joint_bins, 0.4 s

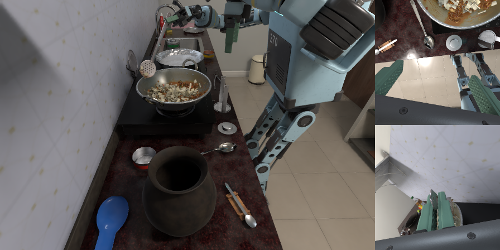R joints 67 46 -48 102 -96 23 -159, 594 -132 1231, 65 76 -3, 63 -56 -54, 5. L joints 123 54 -82 113 -66 109 -136, 360 256 1242, 0 1 -100, -35 -93 -1, 108. Torso joints 510. Base. Camera 520 945 1453, -1 -78 -62, -100 2 -1

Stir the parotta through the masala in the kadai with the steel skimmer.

106 132 126 136 126 111 121 0 128 128 128 128 128 128 128 250 128 128 128 128
